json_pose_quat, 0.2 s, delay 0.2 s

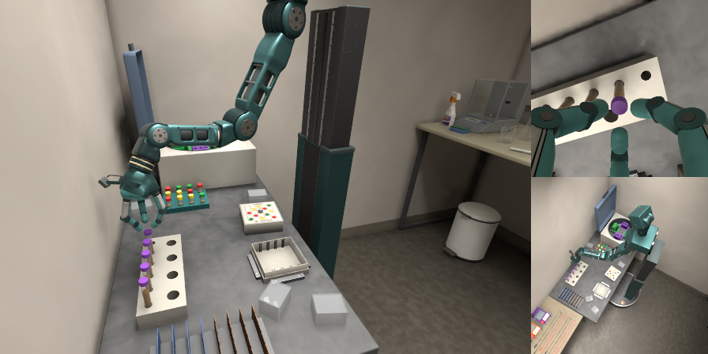R 554 153 152, 0 0 -100, -82 -57 0, 27, tips 0 -22 152, 19 11 152, -19 11 152. Base. Camera 526 893 610, -37 -83 -42, -92 40 3
{"arm": {"position": [0.554, 0.153, 0.152], "rotation": [0.001, 0.886, -0.463, 0.001], "gripper": 0.027, "thumb": [0.000, -0.022, 0.152], "index": [0.019, 0.011, 0.152], "middle": [-0.019, 0.011, 0.152]}, "base": [0.000, 0.000, 0.000]}

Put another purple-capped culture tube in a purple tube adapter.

{"arm": {"position": [0.553, 0.153, 0.127], "rotation": [-0.003, 0.888, -0.459, 0.002], "gripper": 0.026, "thumb": [0.000, -0.021, 0.152], "index": [0.018, 0.010, 0.153], "middle": [-0.018, 0.011, 0.152]}}
